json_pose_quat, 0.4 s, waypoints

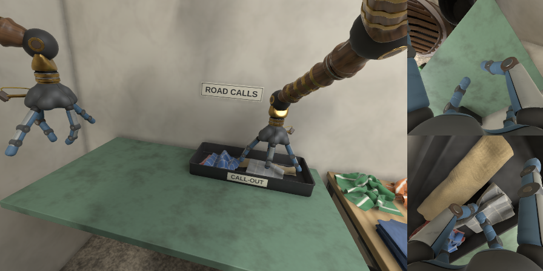R 801 -290 59, -6 0 -100, -100 3 6, 2, tips 0 -5 178, 127 0 173, -3 16 178, -116 0 177. L 437 406 207, 0 0 -100, -4 100 0, 40, tips 0 30 179, 146 0 158, 0 -29 179, -146 0 157. Base. Camera -42 -196 485, 90 22 -36, 26 -96 6
{"right": {"position": [0.801, -0.290, 0.059], "rotation": [0.019, 0.697, -0.717, -0.022], "gripper": 0.002, "thumb": [0.000, -0.005, 0.178], "index": [0.127, 0.000, 0.173], "middle": [-0.003, 0.016, 0.178], "ring": [-0.116, 0.000, 0.177]}, "left": {"position": [0.437, 0.406, 0.207], "rotation": [0.001, -0.019, 1.000, 0.001], "gripper": 0.040, "thumb": [0.000, 0.030, 0.179], "index": [0.146, 0.000, 0.158], "middle": [0.000, -0.029, 0.179], "ring": [-0.146, 0.000, 0.157]}, "base": [0.000, 0.000, 0.000]}

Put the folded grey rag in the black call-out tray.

{"right": {"position": [0.817, -0.291, 0.058], "rotation": [0.007, 0.691, -0.722, -0.007], "gripper": 0.000, "thumb": [0.000, 0.004, 0.173], "index": [0.129, 0.000, 0.170], "middle": [0.000, 0.003, 0.170]}, "left": {"position": [0.437, 0.407, 0.207], "thumb": [0.000, 0.029, 0.179], "index": [0.146, 0.000, 0.157]}}
